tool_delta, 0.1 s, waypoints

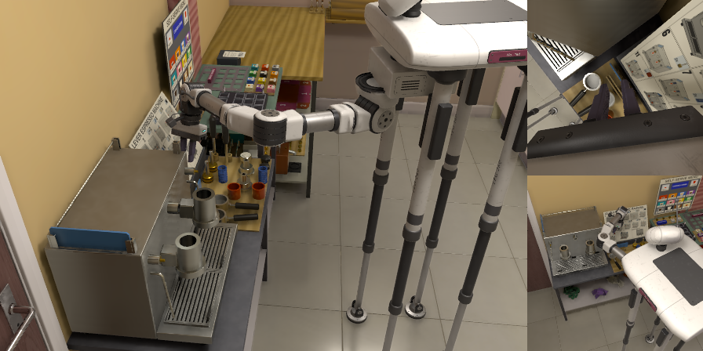R -263 959 1477, -13 96 -27, -89 0 46, 21. Base. Camera 1211, 0 57 82, 100 0 0

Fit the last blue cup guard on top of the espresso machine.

R484503527504501491500 B500500500
